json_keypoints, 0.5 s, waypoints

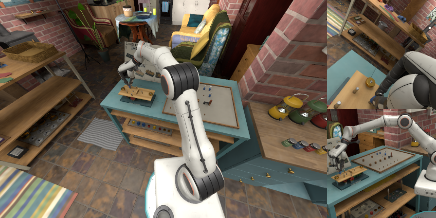R 709 344 119, 2 7 -100, 32 94 8, 0, tips 21 56 176, 23 76 178, 9 63 92, -14 60 82, -31 58 74. Base. Head -6 51. Camera 16 149 645, 62 -6 -78, -10 -100 0
{"arm": {"points": [706.1, 335.7, 238.7, 705.7, 334.8, 118.3, 712.2, 353.7, 119.8], "thumb": [21.4, 55.9, 176.2], "index": [23.1, 76.2, 178.5], "middle": [9.3, 63.0, 91.9], "ring": [-14.3, 59.8, 81.8], "little": [-30.6, 58.3, 74.2]}, "base": [0.0, 0.0, 0.000], "head": [-0.100, 0.896]}

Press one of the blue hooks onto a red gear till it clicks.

{"arm": {"points": [707.1, 336.5, 237.8, 706.1, 334.9, 117.4, 712.5, 353.7, 118.7], "thumb": [22.4, 64.0, 174.1], "index": [25.1, 67.2, 175.5], "middle": [9.3, 64.0, 88.9], "ring": [-14.3, 60.7, 79.6], "little": [-30.6, 59.3, 72.1]}, "head": [-0.101, 0.895]}
